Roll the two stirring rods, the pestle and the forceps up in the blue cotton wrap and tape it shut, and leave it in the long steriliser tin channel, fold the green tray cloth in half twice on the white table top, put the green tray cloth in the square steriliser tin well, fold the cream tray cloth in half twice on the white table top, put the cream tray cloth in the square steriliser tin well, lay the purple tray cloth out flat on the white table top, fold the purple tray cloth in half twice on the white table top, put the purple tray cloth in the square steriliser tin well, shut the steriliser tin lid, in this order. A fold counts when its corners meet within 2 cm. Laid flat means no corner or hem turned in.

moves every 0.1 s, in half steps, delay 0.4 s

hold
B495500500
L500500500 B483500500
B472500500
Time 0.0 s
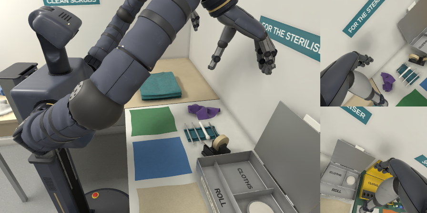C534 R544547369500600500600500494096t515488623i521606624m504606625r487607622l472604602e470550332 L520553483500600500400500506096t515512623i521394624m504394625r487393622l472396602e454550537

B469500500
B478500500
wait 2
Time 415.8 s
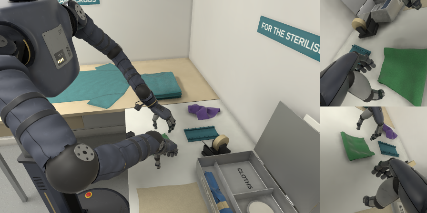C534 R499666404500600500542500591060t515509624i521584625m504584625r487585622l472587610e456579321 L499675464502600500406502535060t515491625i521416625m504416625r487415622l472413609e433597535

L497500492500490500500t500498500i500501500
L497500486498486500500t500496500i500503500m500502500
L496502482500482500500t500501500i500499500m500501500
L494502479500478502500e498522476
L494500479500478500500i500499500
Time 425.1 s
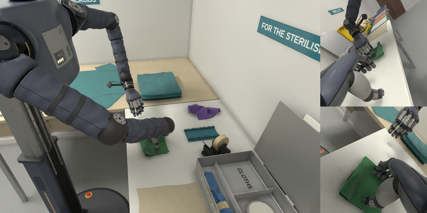C534 R488683443499600501458499591058t515510624i521583625m504583625r487584622l472585609e463594368 L459671495514594469461534586057t515489625i521417625m504417626r487417622l472414609e429562557

R496500498500510500500
R492500499500516500500
R490500499500522500500t500501500e503494474
R490500497500524500500
R490500497500524500500
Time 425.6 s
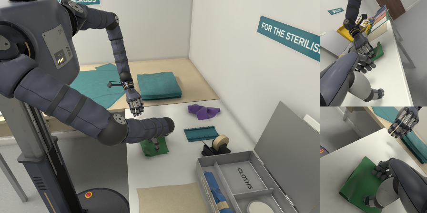C534 R488683443499600501459499591058t515510624i521583625m504583625r487584622l472585609e463594367 L459671495514594469461534586057t515489625i521417625m504417626r487417622l472414609e429562557

R489500495500526500500
R488500497500526500500
R488500497502524500500t501500501
R488500497502524500500
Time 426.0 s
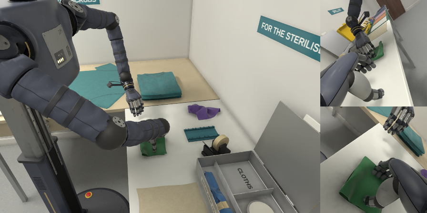C534 R486683443500600501473499596057t515511624i521583625m504583625r487584622l472585609e463594362 L459671495514594469461534586057t515489625i521417625m504417626r487417622l472414609e429562557

R489500495500526500500e513480491
R488500497500526500500e509486491
R486502497500526500500t500499500i500499500r500497500l500497500e492508483
R486502497500526500500t500504499i500497500m500499500r500494500l500494500
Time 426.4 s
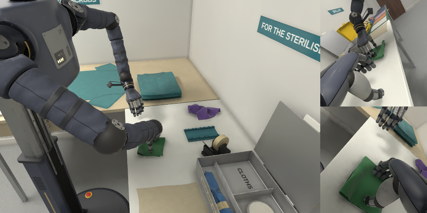C534 R484683442500600501492499600057t515511624i521583625m504583625r487584622l472585609e464592357 L459671495514594469461534586057t515489625i521417625m504417626r487417622l472414609e429562557

R488500497500526500500t501508499i500495500m500498500
R490500497500526500500t501508499i500495500m500497500r500496500l500496500
R490500497500526500500i500496500m500496500r500496500l500496500
R490502497500526500500t500502500i500497500m500496500r500495500l500495500
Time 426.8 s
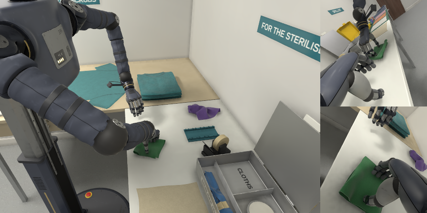C534 R481683442500600501512499599057t515511625i521583625m504583625r487583622l472585609e465590353 L459671495514594469461534586057t515489625i521417625m504417626r487417622l472414609e429562557

R490502497500524500500i500497500m500496500r500495500
R489500495500524498500r500496500l500497500
R488500497500526498500m500498500r500497500l500497500
R488502497500526500500i500499500m500498500r500497500
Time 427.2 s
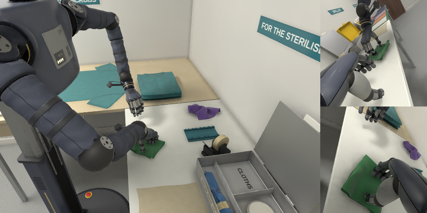C534 R478683441500600501531499595046t515518624i521578625m504580625r488577622l472578609e455600348 L459671495514594469461534586057t515489625i521417625m504417626r487417622l472414609e429562557

R488500497500524500500l500498500
R490500497500524498500i500499500
R490500497500526498500i500499500m500499500r500499500l500499500
R488500497500526500500l500499500
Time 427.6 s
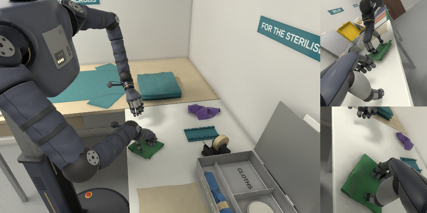C534 R476683441501600501549499587042t515519624i521575625m504576625r488572622l472574609e444607346 L459671495514594469461534586057t515489625i521417625m504417626r487417622l472414609e429562557

R488500497500526500500r500499500
R488502497500524500500i500499500l500499500
R488500499500524500500
R488500499500526500500l500499500
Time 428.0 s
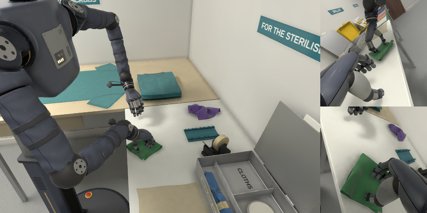C534 R474683440501600501565499576040t515519624i521574625m504575625r488570622l472572609e435613347 L459671495514594469461534586057t515489625i521417625m504417626r487417622l472414609e429562557

R488502497500526498500m500499500r500499500e467512513
R488502497500524498500
R488500497500524500500
R490500497500526500500
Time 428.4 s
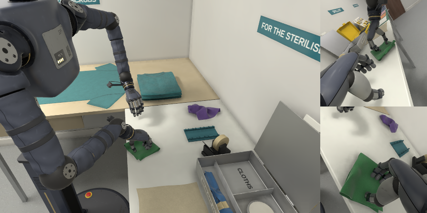C534 R471683439501600501578499562039t515519624i521573625m504574625r488569622l472571609e426617349 L459671495514594469461534586057t515489625i521417625m504417626r487417622l472414609e429562557

R490500497500526500500
R488500497500524500500
R488500499500522500500
R492500497500522498500
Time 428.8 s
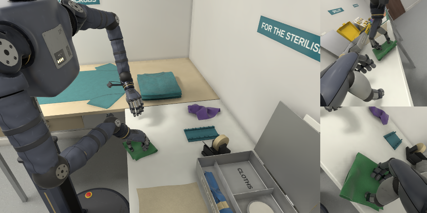C534 R468683439501600501589499546038t515520624i521573625m504573625r488568622l472570609e419620352 L459671495514594469461534586057t515489625i521417625m504417626r487417622l472414609e429562557

R494500499498518498500
R494502499498512500500t500492500i500509500m500508500r500512500l501511500
Rt500489500i500510500m500509500l500515500
R498500500t500488500m500508500
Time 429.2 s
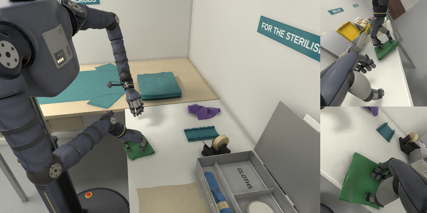C534 R466683438501600501596499528038t515520624i521573625m504573625r488568622l472570609e412622356 L459671495514594469461534586057t515489625i521417625m504417626r487417622l472414609e429562557

Rt500491500r500507500
hold
Rt500501500
Rt500504500
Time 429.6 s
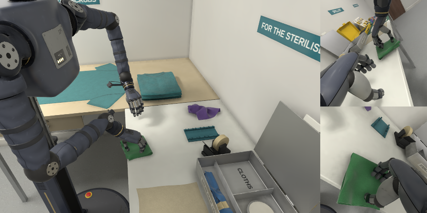C534 R465683438502600500598498519050t515514624i521579625m504579625r488576622l473580609e409623359 L459671495514594469461534586057t515489625i521417625m504417626r487417622l472414609e429562557

hold
R500500498500502500500
R500500498500504500500t500502500
R498500498502506500500
R498500498502506500500
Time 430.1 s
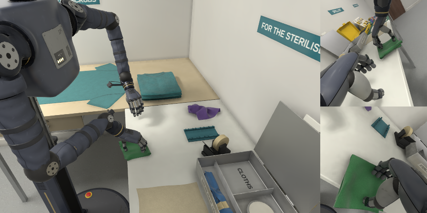C534 R465683438502600500598498519059t515509624i521582625m504583625r487583622l472585609e409623359 L459671495514594469461534586057t515489625i521417625m504417626r487417622l472414609e429562557

R498500498500506500500
R498500498500506500500
R500502498500506500500
R500502498500506500500
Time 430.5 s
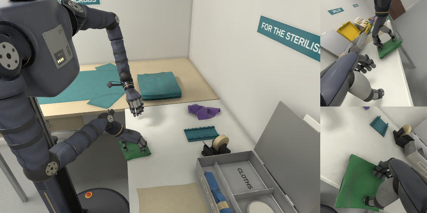C534 R464683438502600500599498516057t515510624i521582625m504583625r487583622l472585609e408623359 L459671495514594469461534586057t515489625i521417625m504417626r487417622l472414609e429562557

R498500498500504500500
R496500498500504500500
R496500498500506500500
R498500498500506500500e500502504
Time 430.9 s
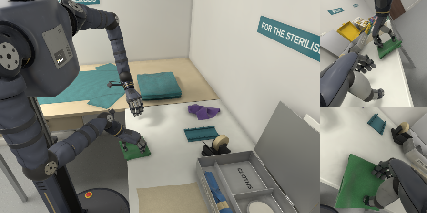C534 R464683437502600500599498511057t515511624i521582625m504583625r487583622l472585609e407623360 L459671495514594469461534586057t515489625i521417625m504417626r487417622l472414609e429562557

R498500496500506500500e502500502
R496500496498506500500
R494500497500506500500
R494500499500506500500
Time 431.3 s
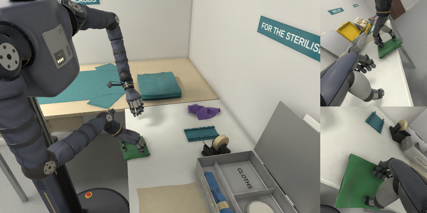C534 R463683437501600500600499507057t515511624i521582625m504583625r487583622l472585609e406623361 L459671495514594469461534586057t515489625i521417625m504417626r487417622l472414609e429562557

hold
hold
hold
R498492498502498496500
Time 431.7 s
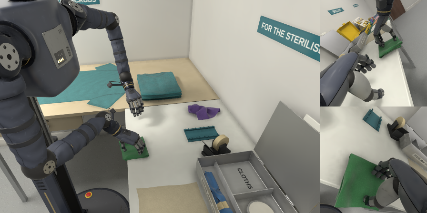C534 R463683436502600500600498503057t515511624i521582625m504583625r487583622l472585609e405623362 L459671495514594469461534586057t515489625i521417625m504417626r487417622l472414609e429562557

R494484499501494492500
R490482499501492490500
R488482499501494490500
R486488499501494488500
